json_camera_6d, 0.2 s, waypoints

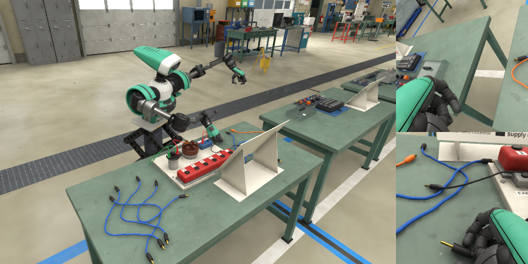R 164 59 1811, 46 69 56, 31 46 -83, 11, tips 17 28 107, 18 66 107, 6 43 75, -10 40 66, -22 39 60. L 308 -358 1903, -4 88 47, -99 -8 8, 16, tips 18 -25 106, 17 -68 108, 6 -44 74, -10 -40 66, -21 -39 60. Base. Camera 917, 4 -88 -48
{"right": {"position": [0.164, 0.059, 1.811], "rotation": [0.832, -0.554, 0.006, 0.313, 0.462, -0.830], "gripper": 0.011, "thumb": [0.017, 0.028, 0.107], "index": [0.018, 0.066, 0.107], "middle": [0.006, 0.043, 0.075], "ring": [-0.010, 0.040, 0.066], "little": [-0.022, 0.039, 0.060]}, "left": {"position": [0.308, -0.358, 1.903], "rotation": [-0.106, 0.466, -0.879, -0.994, -0.083, 0.076], "gripper": 0.016, "thumb": [0.018, -0.025, 0.106], "index": [0.017, -0.068, 0.108], "middle": [0.006, -0.044, 0.074], "ring": [-0.010, -0.040, 0.066], "little": [-0.021, -0.039, 0.060]}, "base": [0.000, 0.000, 0.000]}

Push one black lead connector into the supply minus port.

{"right": {"position": [0.164, 0.059, 1.810], "rotation": [0.832, -0.554, 0.006, 0.314, 0.462, -0.829], "gripper": 0.011, "thumb": [0.017, 0.028, 0.106], "index": [0.018, 0.066, 0.107], "middle": [0.006, 0.044, 0.074], "ring": [-0.011, 0.040, 0.066], "little": [-0.021, 0.039, 0.060]}, "left": {"position": [0.308, -0.358, 1.902], "rotation": [-0.106, 0.466, -0.878, -0.994, -0.083, 0.076], "gripper": 0.016, "thumb": [0.018, -0.025, 0.106], "index": [0.017, -0.068, 0.108], "middle": [0.006, -0.044, 0.074], "ring": [-0.010, -0.040, 0.066], "little": [-0.021, -0.039, 0.059]}, "base": [0.000, 0.000, 0.000]}
